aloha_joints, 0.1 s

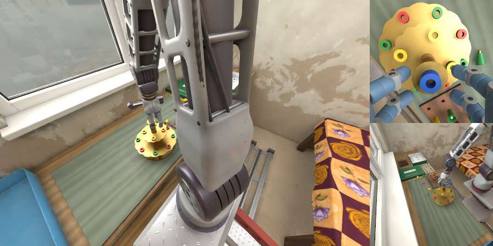R joints 20 10 135 0 30 8, 630 -130 201, 8 -3 -100, 88 -48 8, 52, tips 19 -34 146, 18 34 147, -18 33 146, -18 -33 147. Torso joints 430. Base. Head -53 45. Camera 252 125 623, 43 -56 -71, -80 -60 0
[0.351, 0.178, 2.364, 0.003, 0.519, 0.143, 0.41, 0.019, -0.034, 0.146, 0.018, 0.034, 0.147, -0.018, 0.033, 0.146, -0.018, -0.033, 0.147, 0.430, 0.000, 0.000, 0.000, -0.923, 0.788]

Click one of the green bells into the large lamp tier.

[0.351, 0.149, 2.351, 0.003, 0.562, 0.143, 0.40, 0.019, -0.033, 0.146, 0.018, 0.034, 0.147, -0.018, 0.033, 0.146, -0.018, -0.033, 0.147, 0.430, 0.000, 0.000, 0.000, -0.923, 0.788]
